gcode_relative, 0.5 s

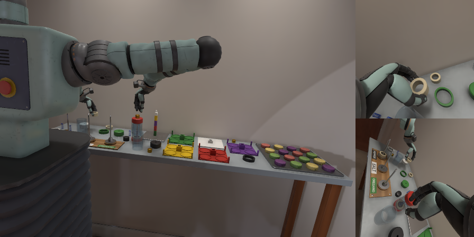R 369 -256 1046, 0 0 -100, 77 64 0, 16, tips 12 25 104, 20 54 105, 5 54 105. L 524 56 964, 12 -36 -93, -96 -29 -1, 38, tips 12 -13 104, 20 -64 105, 5 -64 105. Base. Camera -522 -515 1244, 97 9 -24, 11 -99 8

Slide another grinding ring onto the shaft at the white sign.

T2 G91 G1 X-96.4 Y-34.5 Z57.8 A0.0 B0.2 C-17.8 S22.8
